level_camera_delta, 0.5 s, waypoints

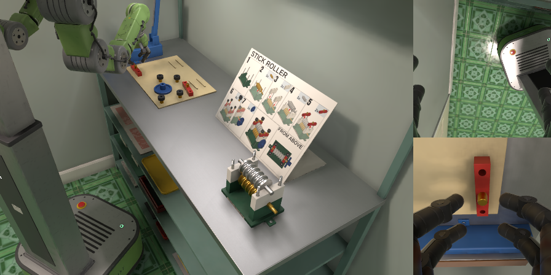R -314 725 1451, -19 93 31, -86 0 -51, 36, tips 19 -26 147, 18 26 147, -18 25 146, -18 -26 146. L -586 626 1411, 0 100 0, 63 0 -78, 126, tips 18 74 147, 18 -74 147, -18 -74 147, -18 74 147. Base. Camera 809, 1 63 77, 100 -2 0

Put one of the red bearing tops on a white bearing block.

R499529499500500500501t500500500i500500500m500500500r500499500 L501500500 B500500500
